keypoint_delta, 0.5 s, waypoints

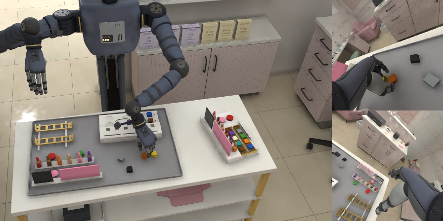R -445 1059 1193, 0 100 0, 22 0 -98, 96, tips 15 -12 123, 21 106 124, 4 106 125, -13 107 122, -28 104 102. L -32 1427 1141, 0 100 1, -65 -1 76, 23, tips 15 -21 124, 15 -74 125, 7 -43 74, -10 -40 66, -21 -39 60. Base. Camera 1468, 3 71 70, 100 -5 0

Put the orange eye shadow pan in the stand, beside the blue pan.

R500500500 L501516501508500490495500506t500492500i500507500m499500499r500500500l500500500 B500500500
